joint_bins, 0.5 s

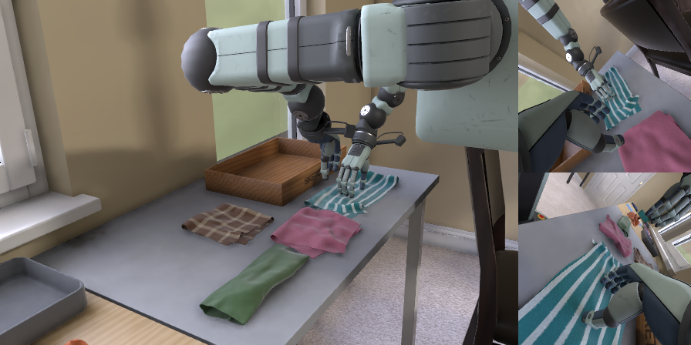R joints 101 38 -10 84 -42 -31 -109, 397 -330 753, 2 3 -100, 7 100 3, 53, tips 13 6 105, 18 71 105, 3 71 105, -11 72 102. L joints 86 12 77 105 38 13 -85, 371 -126 872, 0 -5 -100, -16 99 -5, 40, tips 12 -13 104, 18 -66 105, 3 -65 106, -10 -66 102. Torso joints 744. Base. Camera -79 778 1223, 54 -77 -33, -82 -56 -4

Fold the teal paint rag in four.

128 128 128 128 128 128 128 124 128 136 128 128 123 128 129 125 128 128 123 128 128 128 128 128 128 128 128 126 128 128 128 128 128 128 128 128 128 128 128 128 128 128 128 128
